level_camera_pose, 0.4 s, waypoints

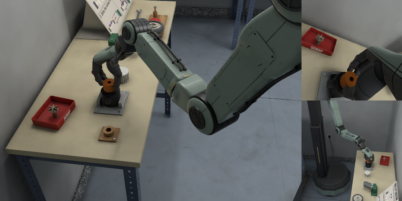R -166 725 926, 0 100 -1, -80 0 60, 39, tips 20 26 149, 31 85 150, 8 84 150, -13 50 69. Camera 1657, -2 66 75, 100 3 0
R459681482500600499420500560039t500500500i500500500m500500500r500500500

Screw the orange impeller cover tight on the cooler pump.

R458681481500600500458500591023t502519496i499493499m500492498r500500499
